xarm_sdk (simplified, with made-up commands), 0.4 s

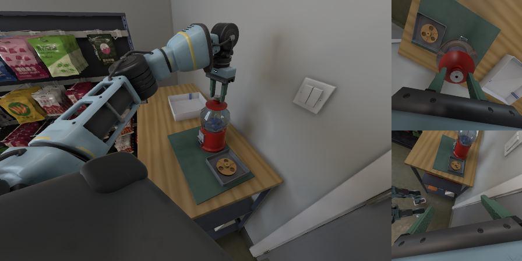R 310 -193 1215, 38 50 -78, 92 -11 38, 110. L 617 310 1124, 1 0 -100, 23 97 0, 48. Base. Head 39 40. Camera 156 54 1370, 60 48 -64, 63 -78 0
right.set_servo_cartesian([309.7, -193.0, 1215.1, 153.8, -30.1, 97.3])
right.set_gripper_position(850)
left.set_servo_cartesian([617.3, 309.6, 1124.4, 179.8, 0.3, 166.7])
left.set_gripper_position(369)
base.move(0.0, 0.0, 0.0)
head.move(39.1, 39.9)

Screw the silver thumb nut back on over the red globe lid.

right.set_servo_cartesian([309.8, -193.1, 1215.3, 153.7, -30.1, 97.3])
left.set_servo_cartesian([614.6, 311.8, 1150.8, 179.8, 0.3, 166.7])
base.move(0.0, 0.1, 0.0)
head.move(38.9, 40.0)
